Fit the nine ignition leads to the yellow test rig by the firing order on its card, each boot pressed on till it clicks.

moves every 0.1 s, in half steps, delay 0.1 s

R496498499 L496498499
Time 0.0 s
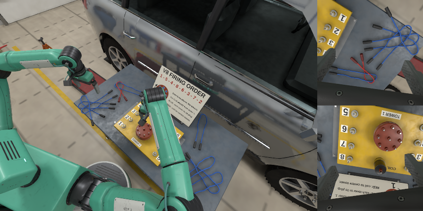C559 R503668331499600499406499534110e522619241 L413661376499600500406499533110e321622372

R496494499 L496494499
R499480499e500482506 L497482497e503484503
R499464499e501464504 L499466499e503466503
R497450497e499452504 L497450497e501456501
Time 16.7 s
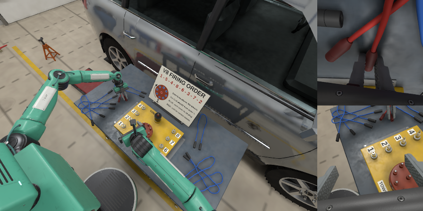C559 R468685329457564563583500556110e556661228 L445754423526588461583500556015e364665393

L500492497
R499496498 L499478498502504499500
R498482494501500502500 L494452502503510500500
R491470492503502503500 L486428509504520502500
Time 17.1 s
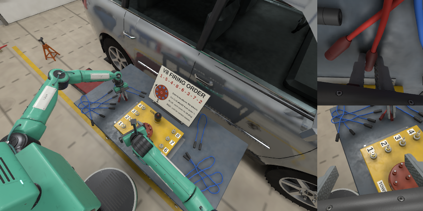C559 R468685330457564563583500556110e556661228 L445752423526588461584499555015e363664393

R477466504506502508500 L474408519508532504500e510454500
R463472518507504512500 L463398531511544504500e514450499
R456480529506504513500 L452394545514554504500e512452495
R454486533504504515460 L442394556517558504500e513456497
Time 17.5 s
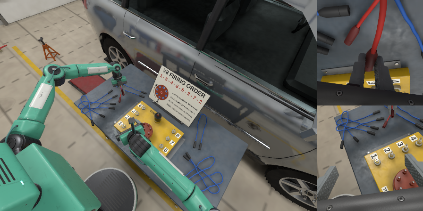C559 R464679331455560566584502555110e556660231 L440735428516591461594498535015e363654393

R453494531504504515460 L437396562520560502500e509456495
R455496530506504513460 L436394564520560499500e502456493
R456500529506504511468 L444392554519560498500
R456504529506504508500 L454392545519560495500
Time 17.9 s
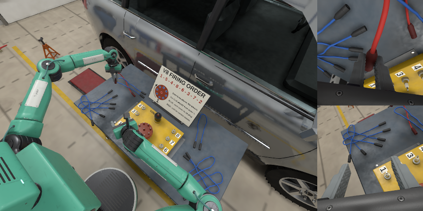C559 R454678339451553569585509553059e553663242 L427713441501595470600497492015e362644392

R457510530505506506500 L468394534518560493500
R459510532507506505500e475528552 L479394522515560493500
R460512530507504502500e475524549 L490394510512560493500
R460516528507504499500 L494394499511558491500
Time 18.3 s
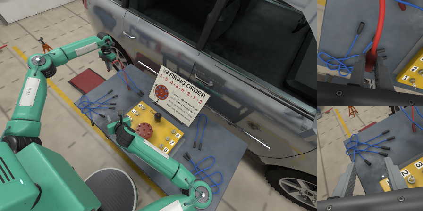C559 R445680346451548573586511550046e548669254 L420691449495598483586496450015e359635390

R462520526509504498500 L497396487509558492500e493458485
R463518528509504498500 L494402477508560494500e486458486
R465522526507502496500 L491418461506560495500e473466486
R465526526507502496500 L485436447506560495500
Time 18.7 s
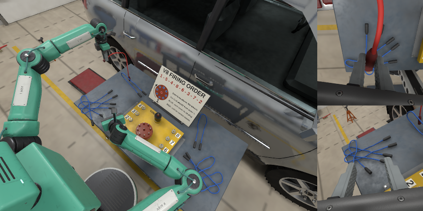C559 R437684353454544577587508548046e542676264 L419670448495600492557496418015e356626387

R465528526509504495500 L482462434505558496500
R466530525509504495500 L479484421505560496500
R469532525507504496500 L476502408503560495500
R472534523507504499500e470538520 L474510400501558494500
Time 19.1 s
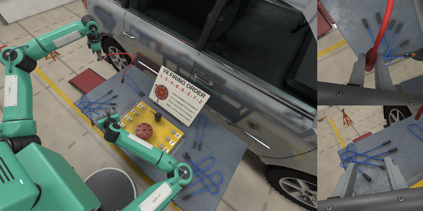C559 R430690359457541580588502547046e534684272 L415661435496600498516499401015e342623383

R476532518 L473514395501558494500
R480526514504502502500 L474512397499554493500e431524482
R491516508 L478512407498544494500
L482510419498534494500
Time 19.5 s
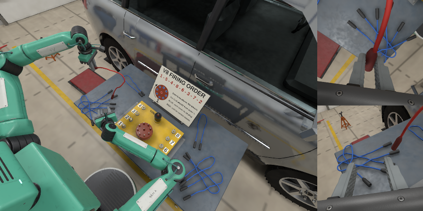C559 R424697364458538583589500545046e529692275 L409664415500600501474501404015e324628380

L485508435496522495500
L488506448496510498500
L492504462
L495500475
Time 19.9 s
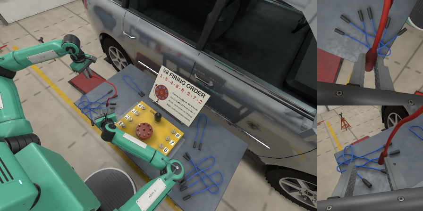C559 R424697364458538583589500545046e528693275 L405666401503600499457501410015e316632377

L497498487500500500500
L499498493
hold
hold
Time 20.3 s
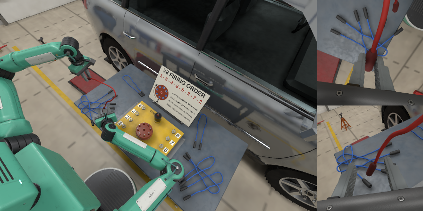C559 R424697364458538583589500545046e528693275 L404667398503600499457500410015e315633377

hold
hold
R502498493
hold
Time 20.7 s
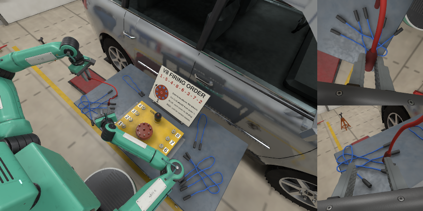C559 R424697364458538583589500545046e528693275 L404667398503600499457500410015e315633377

hold
R500498497
hold
hold
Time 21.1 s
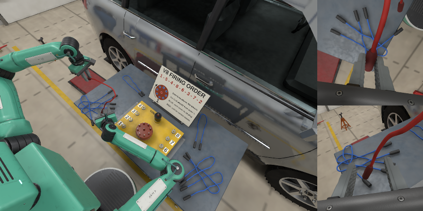C559 R424697364458538583589500545046e528693275 L404667398503600499457500410015e315633377

hold
hold
hold
hold
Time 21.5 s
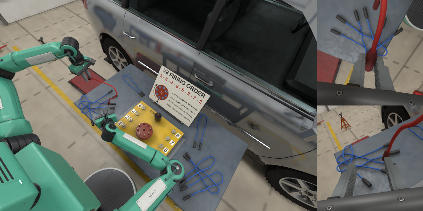C559 R424697364458538583589500545046e528693275 L404667398503600499457500410015e315633377

hold
hold
hold
hold
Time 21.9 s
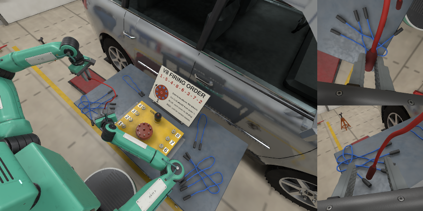C559 R424697364458538583589500545046e528693275 L404667398503600499457500410015e315633377

hold
hold
hold
hold
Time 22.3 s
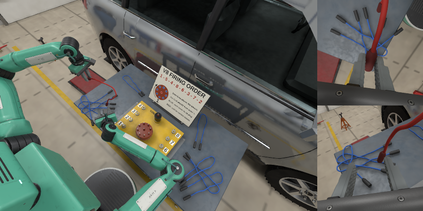C559 R424697364458538583589500545046e528693275 L404667398503600499457500410015e315633377

hold
hold
hold
hold
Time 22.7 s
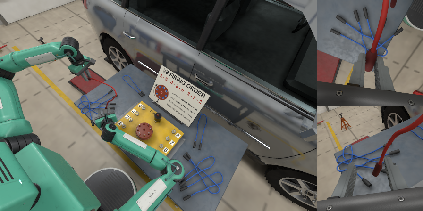C559 R424697364458538583589500545046e528693275 L404667398503600499457500410015e315633377

hold
hold
hold
hold
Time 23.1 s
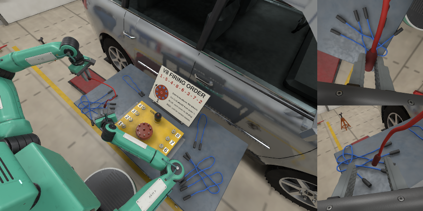C559 R424697364458538583589500545046e528693275 L404667398503600499457500410015e315633377

hold
hold
hold
hold
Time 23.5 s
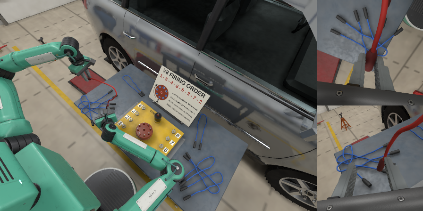C559 R424697364458538583589500545046e528693275 L404667398503600499457500410015e315633377

hold
hold
hold
hold
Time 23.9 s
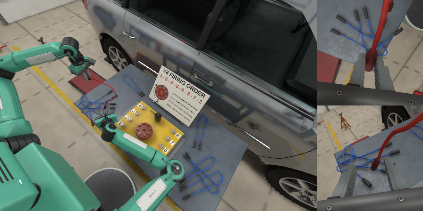C559 R424697364458538583589500545046e528693275 L404667398503600499457500410015e315633377

hold
hold
hold
hold
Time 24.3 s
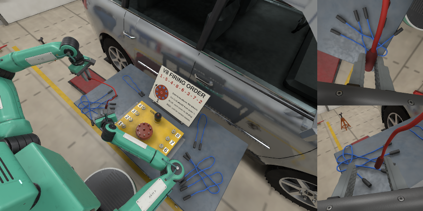C559 R424697364458538583589500545046e528693275 L404667398503600499457500410015e315633377

hold
hold
hold
hold
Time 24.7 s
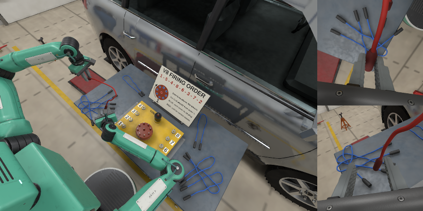C559 R424697364458538583589500545046e528693275 L404667398503600499457500410015e315633377

hold
hold
R503510497497500505500
R507526502492500512500
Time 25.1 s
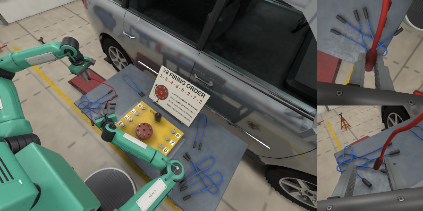C559 R424697364458538583589500545046e528693275 L404667398503600499457500410015e315633377

R512546508487498521500
R511558517485498528500e501538476
R500562534486500530500e487540490
R485554548489500527500
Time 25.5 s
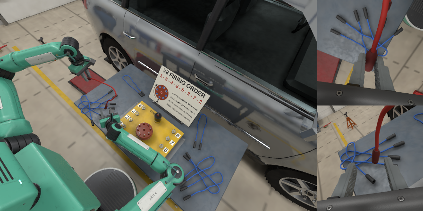C559 R426706366452538579588517545046e529699271 L404667398503600499457500410015e315633377

R474536550494500518500
R472520541
R474508532
R481504524
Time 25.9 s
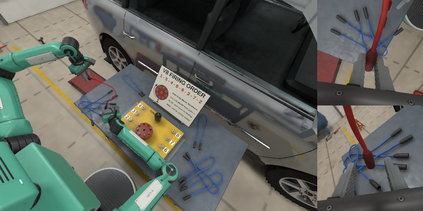C559 R422715377447536577585531543046e522706274 L404667398503600499457500410015e315633377

R490502513
hold
hold
R500496497500500500460
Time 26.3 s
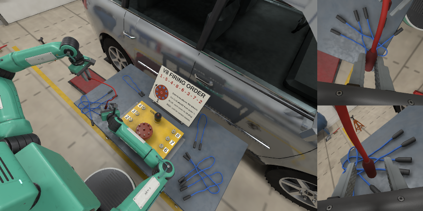C559 R419716381448536577585531543046e518706277 L404667398503600499457500410015e315633377

R500498497500500500460
R500498497500500500466
hold
hold
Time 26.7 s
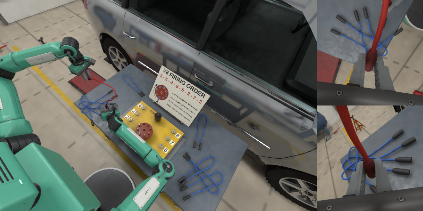C559 R419716381447536577585531543015e518706277 L404667398503600499457500410015e315633377

hold
R506480495e511480504 L514504486499500498500
R519462492502500499500e524462504 L529514476498498494500
R547456487501496494500e547436495 L551524461494496484500e509500505
R573462484500492490500e566412482 L569532448492494475500e508506506
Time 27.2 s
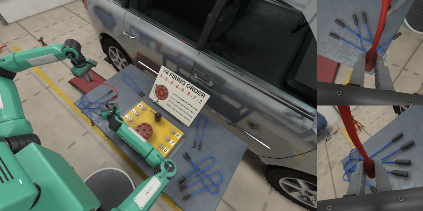C559 R421712380448536577585531543015e521703278 L407668396505600498457500410015e316633377

R588468481498490488500e572396471 L581538441493492469500e509510508
R594478479500490487500e569392464 L582542440494492468500
R594484479500490487500 L582542440494494468500
R593488480499490486500 L582542440496494470500
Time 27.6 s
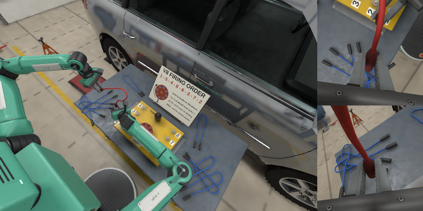C559 R441706377446541573584523549015e535683271 L425678384526596494463504407015e318634379

R594492482499490486500 L582542440496494470500
R597496482500492487500 L582540440494494468500e534508516
R600496482498494488500 L582540440493496469500
R598498481498494488500 L584540438490496469500
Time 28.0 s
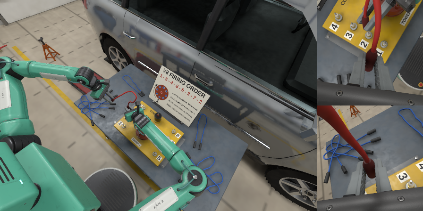C559 R459706374446546570583516554015e544660262 L440686373544589492468508406015e323636382

R596500481500492490500 L584542438489494468500
R596504481500492490500 L584542441487494469500e553518524
R597502482501492492500 L583542444487494469500e566520523
R595502483501492492500 L583542444487494469500e569532526
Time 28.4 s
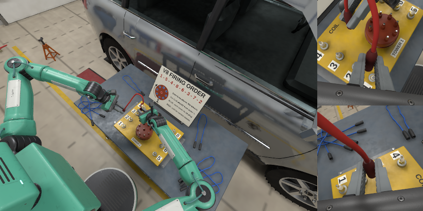C559 R482705370446551567581509558015e550664250 L460696360564575487474506404015e333639386

R597506485501492492500 L582542442486494467500e573552525
R596508491500492490500 L582540445486496467500
R592514499501490489500 L581540451487496469500
R584520508501490489500 L576538460490494472500
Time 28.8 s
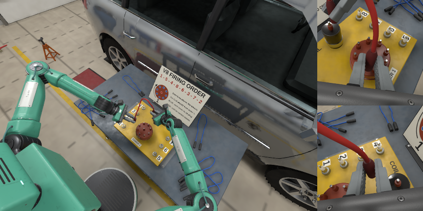C559 R503707368445555563577505563015e553672242 L477705349580558484479502402015e348650391

R548524517501494492500 L561532473493494479500
R512524524499496493500 L541524484497496487500e537566498
R493514516 L521512493e524526498
Le510506500
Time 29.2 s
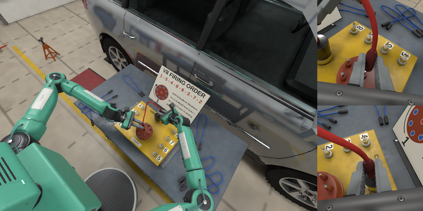C559 R511712372445557561574500567015e551676244 L489712344587547484482500402015e358671392

hold
hold
hold
hold
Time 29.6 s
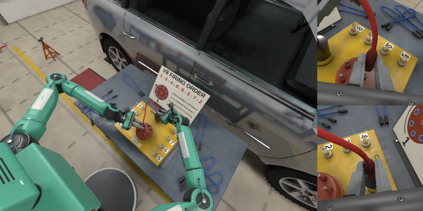C559 R511712372445558561574500567015e551676245 L489712344587547484482500402015e359672392

R497500500
R497498500 L497498500
R497498500
hold
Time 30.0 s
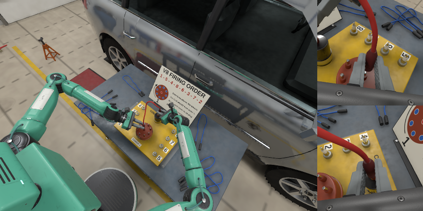C559 R511713373445558561574500567015e551676246 L489712344587547484482500402015e359672392

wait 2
R493506504 L500508500502500499500
R488514507 L500516503
R489518506 L500520503
R494516502 L500518500
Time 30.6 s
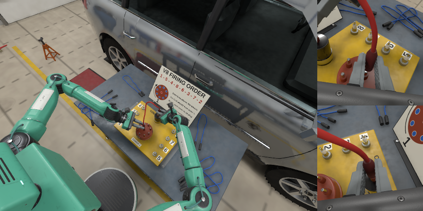C559 R510714373445558561574500567015e550677247 L490713345587546484482501402015e359673392

R497514500 L499516496
R499516498 L497516497
R500518497 L499520498
R499522498 L499524498
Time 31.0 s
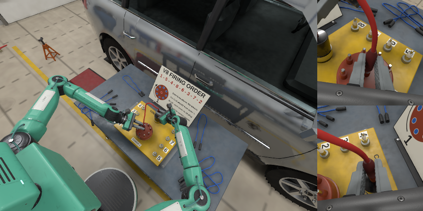C559 R509718374445558561574500567015e549679247 L490718345587546484482501402015e358677392

R499530498 L499528498
R499532498 L499532498
R499534498497500500500
L499524498
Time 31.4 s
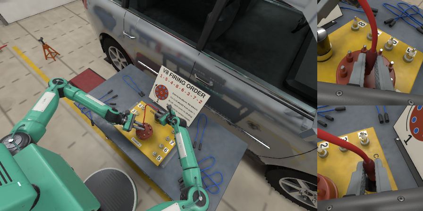C559 R509720374445556562574499567015e549681247 L490720345588544485482502402015e358681391

hold
hold
R499514498 L499512498
R499504498 L499502498
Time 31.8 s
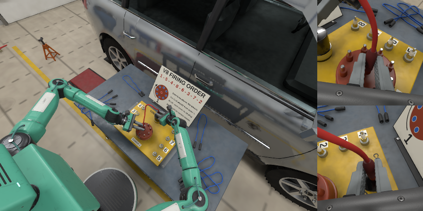C559 R509720374445556562575499567015e549682247 L490720345589544484482502402015e358681391

R499498498 L499498498
R499496498 L499496498
hold
hold
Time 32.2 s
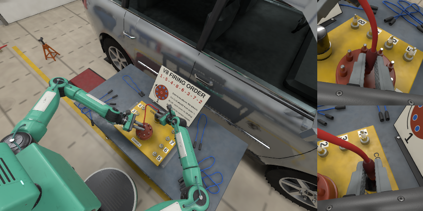C559 R509720374445557561574500567015e549681247 L490720345587546484482500402015e358679391

R499494498500500500510 L499494498502500499510
R499494498500500500507 L499494498502500499507
L496498498
hold
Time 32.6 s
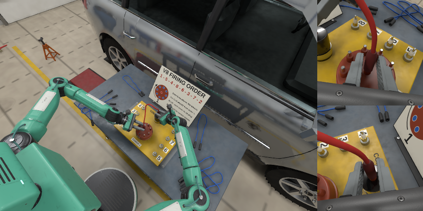C559 R509720374445557561574500567022e549680247 L490720345587546484482501402022e358679391

R505494491 L492496499
R515484480 L476488502
R526472466 L461476503
R531464456 L453466503
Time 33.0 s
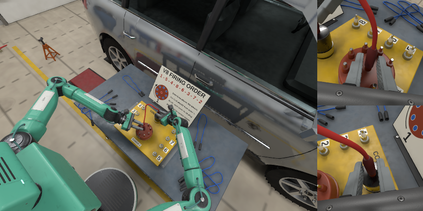C559 R512718372445557561574500567022e550679246 L486718346587546484482501402022e356678391

R540468441496510495510e522468445 L457460504
R549480421487524490500e528438425 L464462504
R553494407477538485500 L477470501
R552504400473544483500
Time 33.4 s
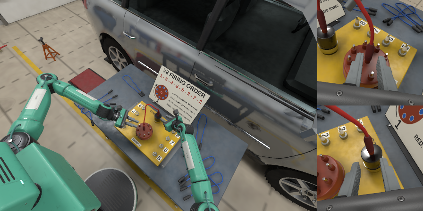C559 R521713358456564563582500557032e555671233 L478711347587546484482501402022e346672391

R550510397470546486500 L499496498
R548516395467548488500
R545518395467548491500
R544518393466546494500
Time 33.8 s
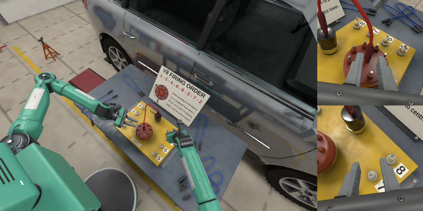C559 R532716336484580557596500526032e557656215 L478710347587546484482501402022e345670391

R542520390466546497500e496476454
R540522389465546498500e496480454
R539522390464546501500e496486457
R538524389465548505500
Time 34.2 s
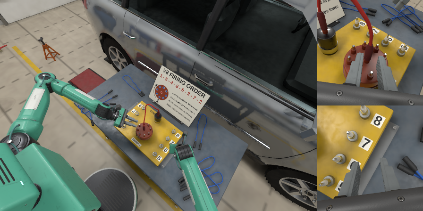C559 R541720313503592539600500493032e557651203 L478710347587546484482501402022e345670391

R535524388465548508500
R535524388465546511500
R532526388466546515500
R529526388467548517500e491506458
